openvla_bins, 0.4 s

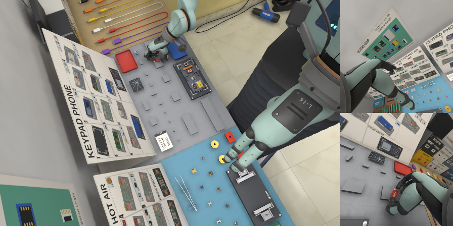R -51 -206 920, 1 53 85, -100 -3 3, 15, tips 15 19 90, 15 58 91, 5 36 61. L 123 36 343, 1 34 94, 71 -66 23, 81, tips 13 10 103, 18 -89 104, 3 -90 105. Base. Camera 799, -1 -34 -94

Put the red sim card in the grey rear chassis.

128 120 123 128 128 128 49 128 128 128 128 128 128 128 128 128 128 128 128 128 128 128 255 128 128 128 128 128 128 128 128 128 128 128 128
